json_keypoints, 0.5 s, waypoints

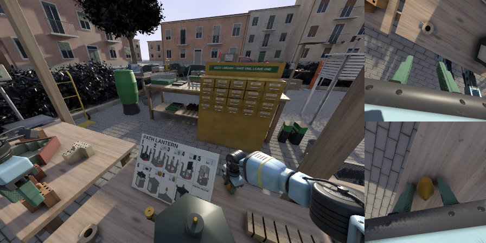R 623 -235 735, 0 -2 -100, -95 -30 1, 48. L 357 391 1056, 1 0 -100, -10 -99 0, 50. Base. Camera 197 3 1360, 88 3 -47, 4 -100 0
{"right": {"points": [623.1, -232.6, 854.9, 655.5, -224.9, 734.8, 590.8, -245.1, 735.1]}, "left": {"points": [356.4, 390.5, 1176.3, 353.6, 355.9, 1056.3, 360.9, 425.3, 1056.4]}, "base": [0.0, 0.0, 0.000]}

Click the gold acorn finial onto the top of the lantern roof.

{"right": {"points": [623.1, -233.9, 855.4, 632.8, -232.3, 735.4, 613.7, -238.1, 735.4]}, "left": {"points": [356.4, 390.4, 1176.2, 353.6, 355.8, 1056.2, 360.9, 425.3, 1056.3]}, "base": [-0.3, 0.1, 0.000]}
